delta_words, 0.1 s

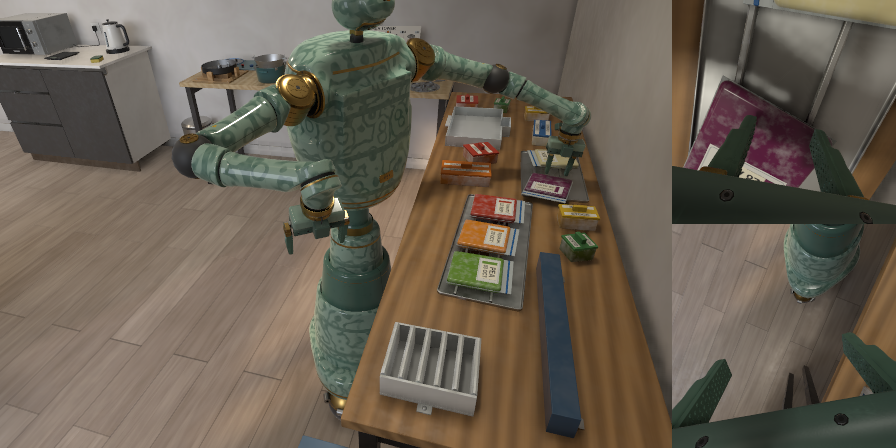R -79 607 843, -10 94 33, 96 0 30, 110. L 743 784 1455, -7 100 5, 97 8 -24, 54. Base. Camera 1702, -3 55 83, 100 6 0

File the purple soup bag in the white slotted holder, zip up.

R right 0 tipaway 0 L left 11 up 11 near 16 tipaway 5 cw 11 tipleft 2 close 33 B500500500
